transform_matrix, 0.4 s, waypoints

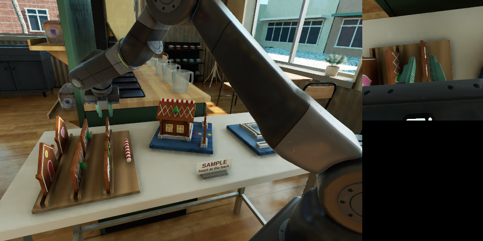R 791 169 126, 43 -15 -89, -36 -93 -1, 27. Base. Camera 44 390 429, 71 -57 -41, -61 -79 4
matrix: 0.832 -0.356 0.426 0.791 -0.324 -0.934 -0.149 0.169 0.451 -0.014 -0.892 0.126; gripper: 0.027
base: 0.000 0.000 0.000

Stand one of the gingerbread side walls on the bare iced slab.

matrix: 0.835 -0.339 0.434 0.796 -0.302 -0.941 -0.155 0.170 0.461 -0.001 -0.888 0.111
